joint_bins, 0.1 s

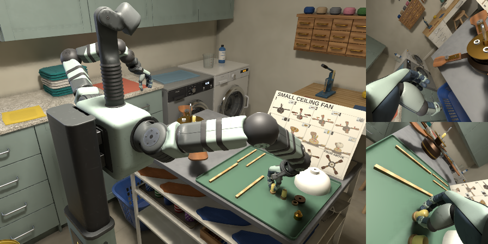R joints 137 60 3 89 8 -41 -108, 462 -408 35, 0 0 -100, 51 86 0, 11, tips 13 27 104, 20 50 106, 5 51 105, -8 34 51. L joints 170 62 44 123 79 -9 -28, 426 330 282, 0 0 -100, -99 -17 0, 48, tips 13 -9 104, 17 -70 106, 4 -70 105, -10 -71 103. Torso joints 725. Base. Camera -389 -785 712, 63 65 -42, 71 -70 -1

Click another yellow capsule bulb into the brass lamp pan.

129 128 128 129 128 128 128 0 128 128 128 128 128 128 128 128 128 128 128 127 128 128 128 128 128 128 128 152 128 128 128 128 128 128 128 128 128 128 128 128 128 128 128 128
